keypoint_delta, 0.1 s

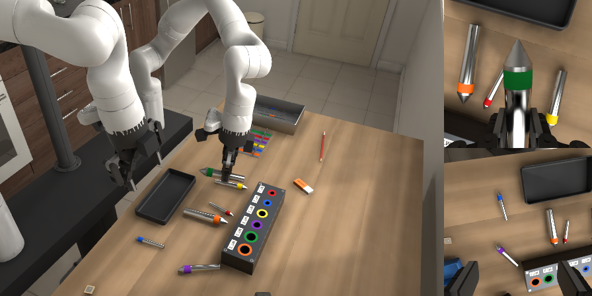R -146 508 557, 11 98 14, 53 -17 83, 74. L 32 659 728, -11 99 -7, 12 8 99, 22. Camera 767, 2 62 78, 100 -3 0

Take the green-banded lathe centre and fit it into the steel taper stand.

R515505498514503520512490507 L514491499476495468488498510
